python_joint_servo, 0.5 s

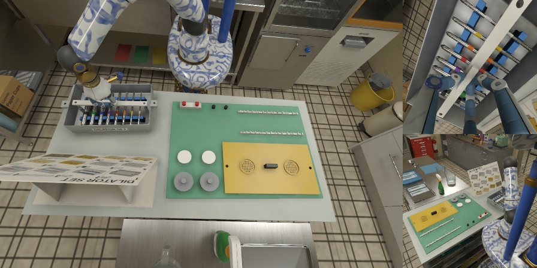R joints 29 34 -20 96 8 55 -56, 390 -336 83, -10 -1 -99, 99 11 -10, 8, tips 0 -19 147, 6 6 145, -8 6 144. Torso joints 583. Base. Camera 811 1 732, -42 7 -91, -2 100 8
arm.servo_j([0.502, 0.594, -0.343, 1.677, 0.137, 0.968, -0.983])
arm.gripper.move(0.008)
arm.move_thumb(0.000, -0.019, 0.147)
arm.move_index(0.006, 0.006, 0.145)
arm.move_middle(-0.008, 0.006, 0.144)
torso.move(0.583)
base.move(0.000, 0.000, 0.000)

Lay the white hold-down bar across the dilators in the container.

arm.servo_j([0.525, 0.596, -0.326, 1.690, 0.157, 0.943, -1.019])
arm.gripper.move(0.000)
arm.move_thumb(0.000, -0.001, 0.138)
arm.move_index(0.003, -0.005, 0.141)
arm.move_middle(-0.004, -0.007, 0.138)
